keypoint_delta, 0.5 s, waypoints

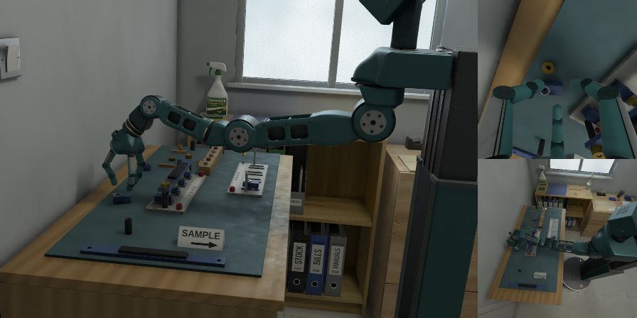R -307 491 1431, -5 100 0, 100 5 -6, 50, tips 0 -33 152, 29 17 153, -29 17 153. Base. Camera 1409, 1 27 96, 100 -5 0

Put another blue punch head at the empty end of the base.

R490509490500499499491501500t500500500i500501500m500500500 B500500500
